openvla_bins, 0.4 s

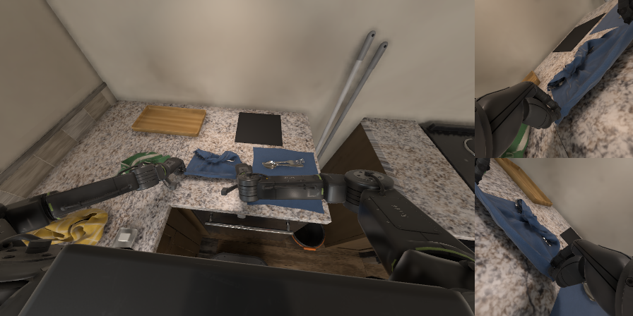R 9 81 669, -2 45 89, -11 -89 45, 0, tips 14 43 100, 17 51 106, 4 46 104, -10 43 102, -23 44 92. L -238 60 683, 4 46 89, -30 85 -43, 0, tips 13 -39 103, 18 -47 107, 2 -42 105, -11 -38 103, -24 -40 92. Base. Head 6 54. Camera 1542, 0 -58 -81

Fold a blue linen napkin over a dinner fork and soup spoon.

127 129 129 127 128 128 0 128 128 128 128 128 128 128 128 128 128 128 128 128 128 128 128 129 128 128 128 128 0 128 128 128 128 128 128 128 128 128 128 128 128 128 128 128 128 128 128 128 128
